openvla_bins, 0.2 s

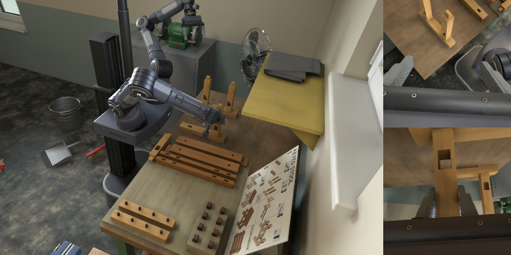R 132 -46 1326, 26 3 96, -93 -27 26, 34. L 20 -540 1562, 19 98 6, -92 20 -33, 110. Base. Camera 928, 5 -78 -62

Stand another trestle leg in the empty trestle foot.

128 128 128 128 128 128 101 128 128 128 128 128 128 255 128 128 128
